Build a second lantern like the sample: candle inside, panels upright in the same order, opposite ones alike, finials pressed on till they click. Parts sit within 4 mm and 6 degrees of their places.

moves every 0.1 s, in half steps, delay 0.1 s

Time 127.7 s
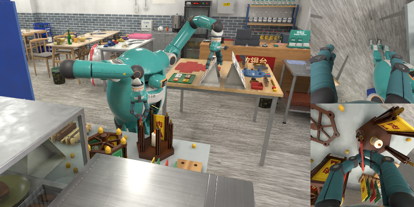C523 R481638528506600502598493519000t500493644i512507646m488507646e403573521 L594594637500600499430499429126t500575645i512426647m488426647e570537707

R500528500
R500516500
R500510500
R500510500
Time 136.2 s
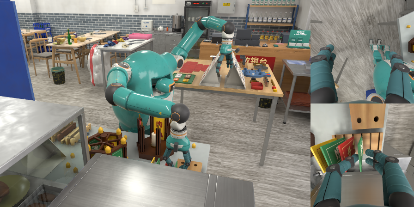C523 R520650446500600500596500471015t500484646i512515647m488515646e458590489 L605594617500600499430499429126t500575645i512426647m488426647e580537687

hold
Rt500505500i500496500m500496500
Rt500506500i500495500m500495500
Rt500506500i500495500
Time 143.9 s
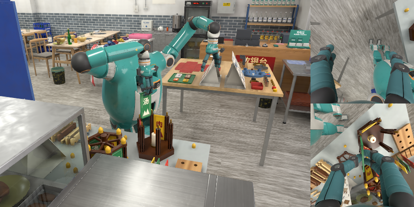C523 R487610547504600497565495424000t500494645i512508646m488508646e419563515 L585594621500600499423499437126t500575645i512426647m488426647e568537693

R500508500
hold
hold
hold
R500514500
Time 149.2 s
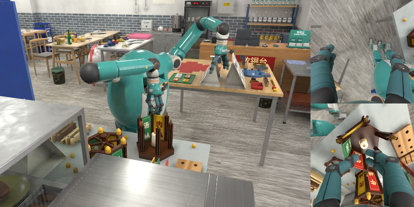C523 R503629532504600496565494424015t500483646i512516646m488516646e436570497 L600595607499600500423499436126t500575645i512426647m488426647e583537679

B512502500
hold
hold
hold
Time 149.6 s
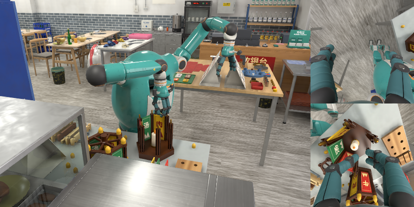C523 R506629529504600495565494425015t500483646i512516646m488516646e439570495 L603594604500600499423499436126t500575645i512426647m488426647e586537677

hold
hold
hold
hold
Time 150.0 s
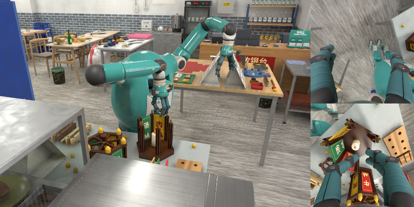C523 R506629529504600496565494424015t500483646i512516646m488516646e439570495 L603594604500600500423499436126t500575645i512426647m488426647e586537677

hold
hold
R501500487500494500500
R501496470501490502500
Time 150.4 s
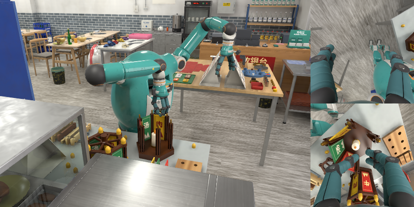C523 R506629529504600496566494425015t500483646i512516646m488516646e438570495 L603594604500600499423499436126t500575645i512426647m488426647e586537677

R504494445501488502500
R507492421500488500500
R508492405500484500500
R508494398501482502500
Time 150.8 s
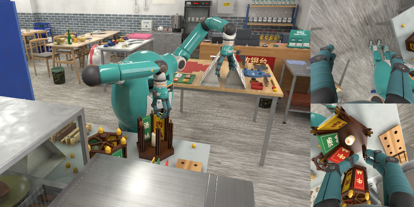C523 R507628515504600496573495431015t500483646i512516646m488516646e433572495 L603594604500600499423499436126t500575645i512426647m488426647e586537677

R508498393501480502500
R508504393501480502500
R508508393499480503500
R509512395498480501500e517510496
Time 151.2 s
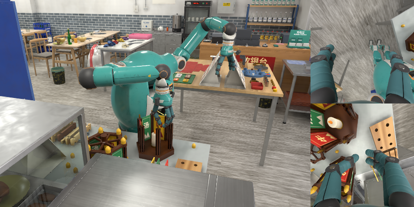C523 R508628492502600499582497443015t500483646i512516646m488515646e433575495 L603594604500600499423499436126t500575645i512426647m488426647e586537677

R509516395498480501500e521510495
R507520396498480501500e529514493
R507526396501478502500e538520491
R508526398500478500500
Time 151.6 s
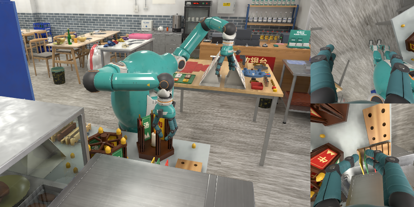C523 R509632469501600500590499456015t500483646i512516646m488515646e439579493 L603594604500600499423499436126t500575645i512426647m488426647e586537677

R505528407498480501500
R503534426498484501500
R504532452498488501500
R504526478498492501500
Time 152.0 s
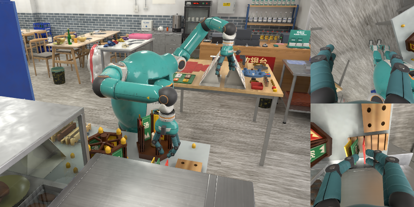C523 R509638451500600501595500468015t500483646i512516646m488516646e448584492 L603594604500600499423499436126t500575645i512426647m488426647e586537677

R503516493497494499500
hold
R500500500
hold
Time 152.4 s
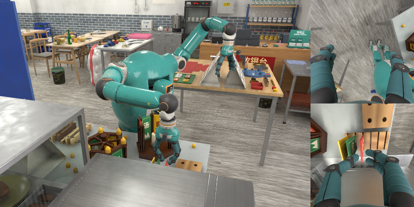C523 R510641449500600500596500471015t500483646i512516646m488516646e448585492 L603594604500600499423499436126t500575645i512426647m488426647e586537677

R500502500
R501510502
R501518502
R503522501
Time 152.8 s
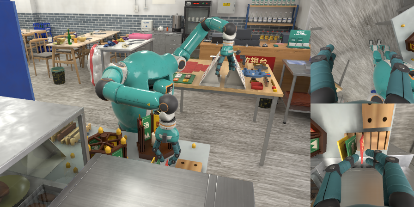C523 R510643449500600500596500471015t500483646i512516646m488516646e448586492 L603594604500600499423499436126t500575645i512426647m488426647e586537677

R504522499
R504520499
R506518498
R506518498
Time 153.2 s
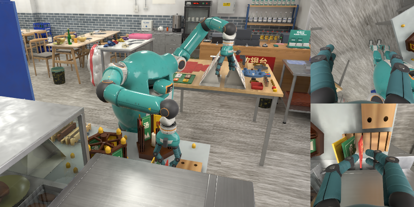C523 R511647449500600500596500471015t500483646i512516646m488516646e449588492 L603594604500600499423499436126t500575645i512426647m488426647e586537677

R504516499
R500510500
hold
hold
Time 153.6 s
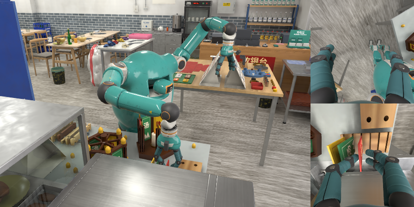C523 R511650449500600500596500471015t500483646i512516646m488516646e450589492 L603594604500600499423499436126t500575645i512426647m488426647e586537677

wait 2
Rt500504500i500496500m500497500
Rt500505500i500495500m500496500
Rt500505500
Rt500505500i500495500m500496500
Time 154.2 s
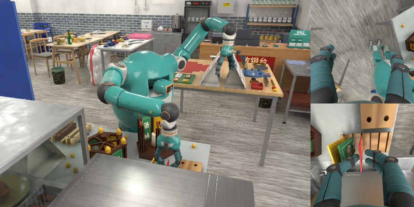C523 R511650449500600500596500471009t500487646i512512647m488513646e450589492 L603594604500600499423499436126t500575645i512426647m488426647e586537677

Rt500505500i500495500m500496500
Rt500505500i500495500m500496500
R500498500t500501500i500499500m500496501
R500490500t500506497i500495498m500497499
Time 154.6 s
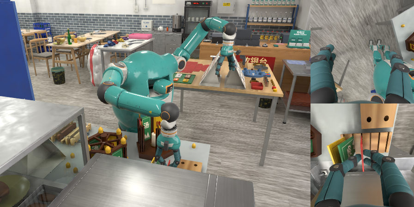C523 R511649449500600500596500471001t500491646i512509647m488510647e450589492 L603594604500600499423499436126t500575645i512426647m488426647e586537677

R500480500t500519490i500485493m500487494
R502474499t500530481i500477487m500479488
R502474499t500532478i500474485m500476486
R500476500i500474485m500476486
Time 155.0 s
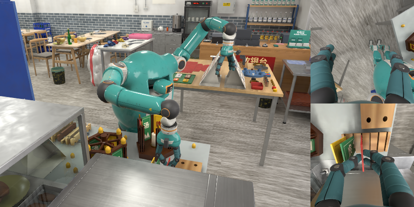C523 R511645449500600500596500471000t500493645i512508646m488508646e450587492 L603594604500600499423499436126t500575645i512426647m488426647e586537677

R498478501
R500486500t500530479
hold
hold
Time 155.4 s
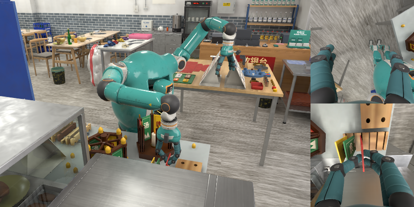C523 R511641449500600500596500471000t500493645i512508646m488508646e450586492 L603594604500600499423499436126t500575645i512426647m488426647e586537677

hold
R501492512500496500500e494488502
R501480526500492500500
R502464542500492500500
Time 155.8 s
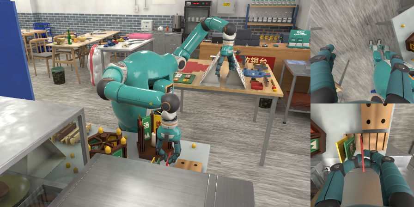C523 R512639451500600499597500474000t500493645i512508646m488508646e448583492 L603594604500600499423499436126t500575645i512426647m488426647e586537677

R503454558502492499500
R504440570501490497500
R504438577502490499500
R504438582502488499500
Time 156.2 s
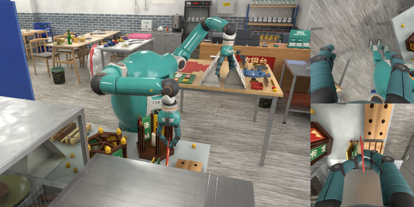C523 R513628466501600499598498481000t500493645i512508646m488508646e442578493 L603594604500600499423499436126t500575645i512426647m488426647e586537677

R506440583502488499500
R504440584502488499500e488466508
R503442587502486499500
R502446588502486499500
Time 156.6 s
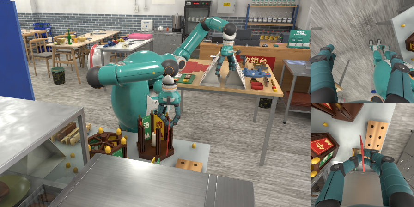C523 R514614485503600499600497491000t500494645i512508646m488508646e439571495 L603594604500600499423499436126t500575645i512426647m488426647e586537677

R502448588502488499500
R502450588502490499500
R503452590500490500500
R505456593500488500500t500529480
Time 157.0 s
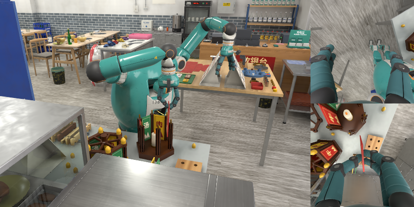C523 R514604504504600499600496499000t500494645i512508646m488508646e441566496 L603594604500600499423499436126t500575645i512426647m488426647e586537677

R505458593502488499500
R504468596502486499500e526472509
R507480596501484497500e531472510
R509504585501486497500e531486506
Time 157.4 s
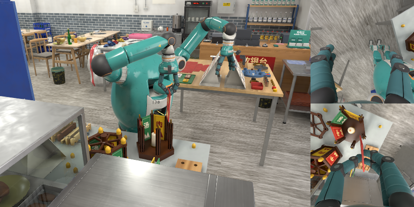C523 R516597525505600499599495510000t500493645i512508646m488508646e447560498 L603594604500600499423499436126t500575645i512426647m488426647e586537677

R509528567502488499500e530500501
R505534540502490499500
R503532515m500475485
R499518503
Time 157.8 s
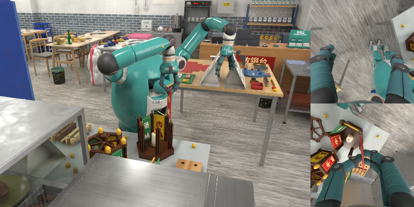C523 R517603535506600500598494517000t500493645i512508646m488508646e451561498 L603594604500600499423499436126t500575645i512426647m488426647e586537677

hold
hold
hold
R500502500
R501506502
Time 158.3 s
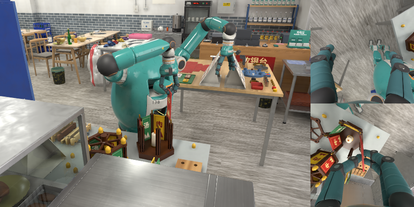C523 R517604535506600500598494517000t500493645i512508646m488508646e451561497 L603594604500600499423499436126t500575645i512426647m488426647e586537677

R502510503
R502510503
R501510502
R501510502
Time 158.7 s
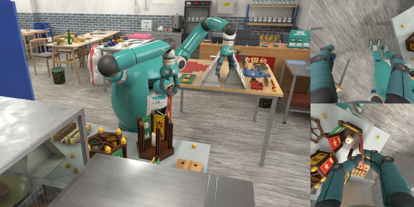C523 R517606536506600500598494517000t500493645i512508646m488508646e451562497 L603594604500600499423499436126t500575645i512426647m488426647e586537677

R500510500
R500510500
R500510500
R500510500
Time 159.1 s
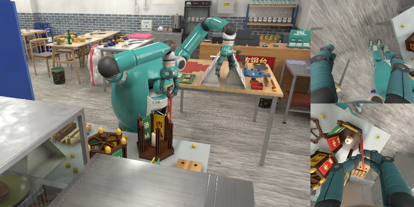C523 R518608536506600500598494517000t500493645i512508646m488508646e451563497 L603594604500600499423499436126t500575645i512426647m488426647e586537677

R500510500
R500510500
R500508500
R500504500
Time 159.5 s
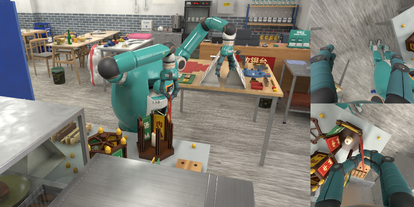C523 R518610536506600500598494517000t500493645i512508646m488508646e451564496 L603594604500600499423499436126t500575645i512426647m488426647e586537677

hold
hold
R500516500t500529481i500473485
R499532498500498500500
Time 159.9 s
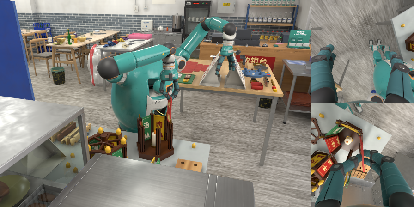C523 R518612536506600500598494517000t500493645i512508646m488508646e451565496 L603594604500600499423499436126t500575645i512426647m488426647e586537677

R497544499
R497548499501500497500
R498552501501500497500
R500552500
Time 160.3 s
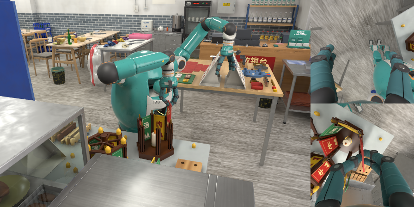C523 R517622536507600500598493517000t500493645i512508646m488508646e451570495 L603594604500600499423499436126t500575645i512426647m488426647e586537677

R500552500
R500552500
R500552500
R500550500e501520497
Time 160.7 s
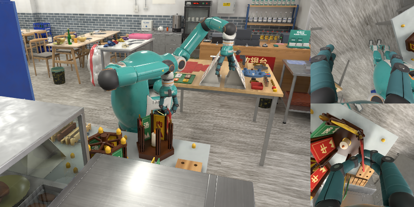C523 R517634536507600500598493518000t500493645i512508646m488508646e451577493 L603594604500600499423499436126t500575645i512426647m488426647e586537677

R500546500
R500540500
R497530499
R500516500
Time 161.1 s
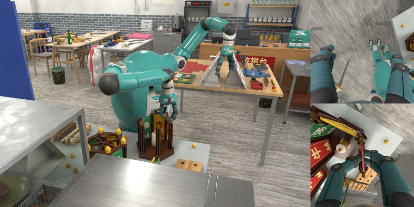C523 R517642535507600501598493518000t500493645i512508646m488508646e452581493 L603594604500600499423499436126t500575645i512426647m488426647e586537677

R500512500
R500510500
hold
hold
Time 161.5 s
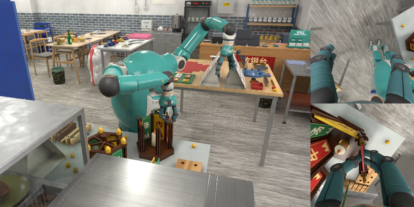C523 R517644535507600500598493518000t500493645i512508646m488508646e452582493 L603594604500600499423499436126t500575645i512426647m488426647e586537677

R500500500
hold
Rt500522487i500479489m500480489
Rt500508496i500493497m500493497
Rt500499500i500501500m500501500
Rt500498500i500502500m500502500
Rt500497500i500503500m500503500
Rt500497500i500504500m500504500
Rt500493500i500506500m500506500
Ri500504500m500504500
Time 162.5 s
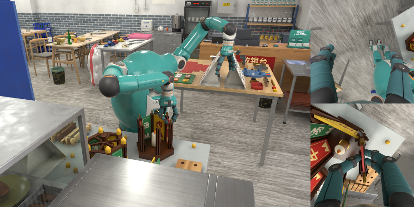C523 R517644535507600500598493518006t500489645i512512647m488512646e452582493 L603594604500600499423499436126t500575645i512426647m488426647e586537677

Ri500503500
hold
R500498500
R500484500
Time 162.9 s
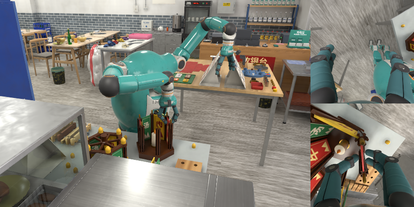C523 R517644535507600500598493518015t500483645i512515647m488515646e452582493 L603594604500600499423499436126t500575645i512426647m488426647e586537677

R500466500
R501452497500502500500
R502444492500504500500
R499442469499510503500
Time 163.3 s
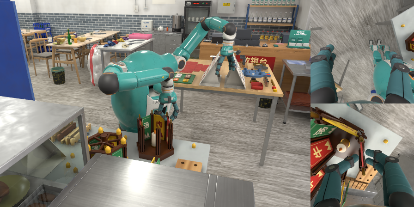C523 R517636535507600500598493517015t500483645i512516647m488515646e451577493 L603594604500600499423499436126t500575645i512426647m488426647e586537677

R497444442501516504500
R494462417501516502500
R494480402501512502500
R491494397499512503500
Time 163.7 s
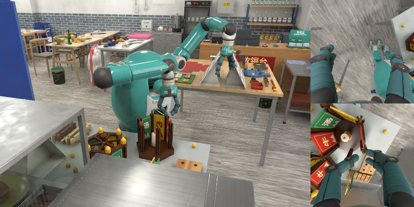C523 R516626521506600500600494506015t500483645i512516647m488515646e442574494 L603594604500600499423499436126t500575645i512426647m488426647e586537677

R490498396499514503500
R484508397499518503500e472502502
R479514398499520503500e472502502
R479518401498518501500
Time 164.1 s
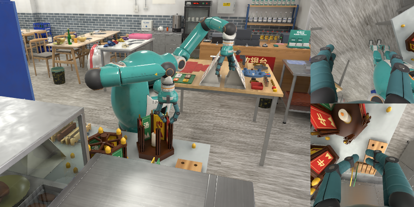C523 R513627498503600501600497494015t500483645i512516647m488515646e436575494 L603594604500600499423499436126t500575645i512426647m488426647e586537677

R476520400498514501500
R474524401499512503500
R474524401499510503500
R477524402498510501500
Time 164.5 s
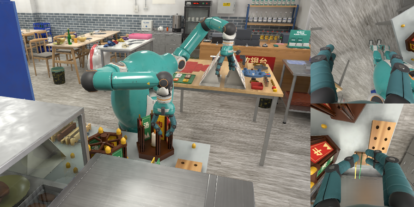C523 R507631476502600501599498484015t500483645i512516647m488515646e434578494 L603594604500600499423499436126t500575645i512426647m488426647e586537677

R477524405498510501500
R478526414497510502500
R481526426497512502500
R489524452498510501500
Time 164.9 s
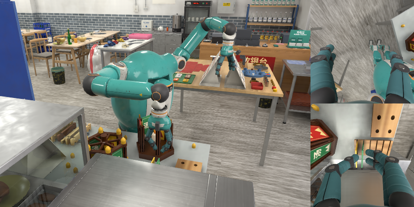C523 R502637457501600500597499476015t500483645i512516647m488515646e437582493 L603594604500600499423499436126t500575645i512426647m488426647e586537677

R495522479498508501500e509504499
R498514494e500498500
R502504499500502500500
R500502500
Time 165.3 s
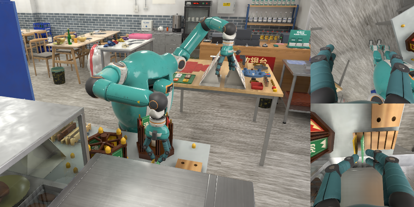C523 R501641452500600500596500471015t500483645i512516647m488515646e438583493 L603594604500600499423499436126t500575645i512426647m488426647e586537677

hold
hold
hold
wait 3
R504510502
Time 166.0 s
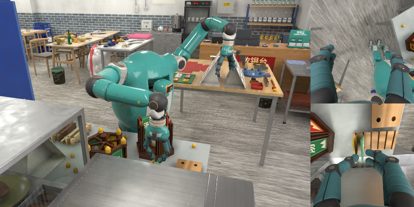C523 R501641452500600500596500471015t500483645i512516647m488515646e438583493 L603594604500600499423499436126t500575645i512426647m488426647e586537677

R507520503
R506524501
R504522499
R504520499
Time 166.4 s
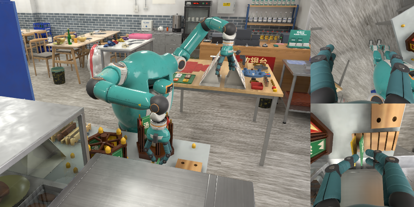C523 R502645452500600500596500471015t500483645i512516647m488515646e439585492 L603594604500600499423499436126t500575645i512426647m488426647e586537677

R504518499
R503518498
R502516499
R502510499
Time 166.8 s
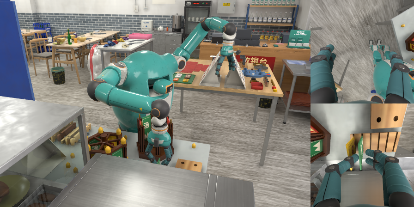C523 R503649452500600500596500471015t500483645i512516647m488515646e440587492 L603594604500600499423499436126t500575645i512426647m488426647e586537677

hold
hold
hold
Rt500504500i500495500m500496500
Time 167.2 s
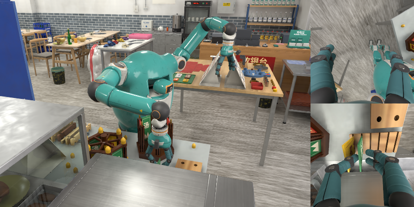C523 R503650452500600500596500471015t500483645i512516647m488515646e440587492 L603594604500600499423499436126t500575645i512426647m488426647e586537677

hold
Rt500504500i500495500
Rt500504501i500495500m500496501
Rt500504501i500495500m500496501
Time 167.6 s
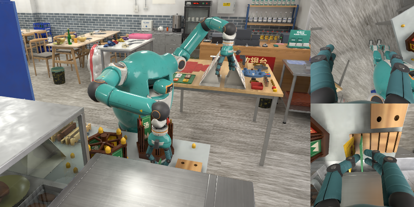C523 R503650452500600500596500471007t500487645i512511647m488512646e440587492 L603594604500600499423499436126t500575645i512426647m488426647e586537677

Rt500504500i500495500m500495500
Rt500506500i500495500m500494500
Rt500512494i500491496m500491496
Rt500523486i500482490m500483491
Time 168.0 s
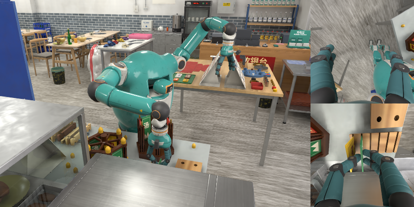C523 R503649452500600500596500471001t500490647i512508648m488508648e440587492 L603594604500600499423499436126t500575645i512426647m488426647e586537677

Rt500532477i500474484m500475484
R500496500
R500486500t500531479i500474485m500475486
R500476500
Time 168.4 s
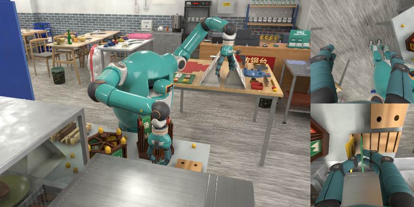C523 R503649452500600500596500471000t500492645i512507646m488507646e440586492 L603594604500600499423499436126t500575645i512426647m488426647e586537677

R500472500
R500474500
R500476500
R500482500
